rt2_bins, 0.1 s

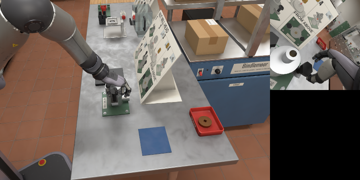R 463 -230 925, 0 0 -100, 78 -62 0, 46, tips 5 10 103, 20 68 105, 5 69 105, -8 34 55. Base. Camera 171 -749 1491, 43 60 -68, 81 -59 -1

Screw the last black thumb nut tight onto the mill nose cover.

0 131 130 129 128 128 128 94 129 128 129 128 128 128 128 128 128 128 128 128 128 128 128
